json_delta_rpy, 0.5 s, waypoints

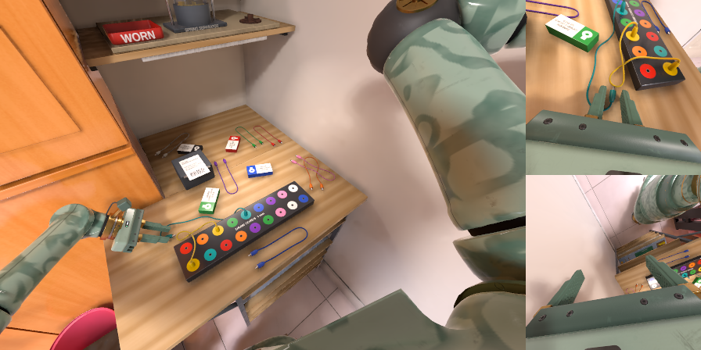R 142 -489 380, 0 0 -100, 0 100 0, 110. L 505 155 23, -11 -76 -63, -99 13 1, 26. Base. Head -20 47. Camera 136 -28 590, 64 -24 -73, -34 -94 0

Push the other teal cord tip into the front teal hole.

{"right": {"position": {"x": -0.1, "y": -0.1, "z": 0.0}}, "left": {"position": {"x": -1.0, "y": 0.3, "z": -11.4}, "rotation": {"roll": 0.1, "pitch": 0.0, "yaw": 0.1}}}
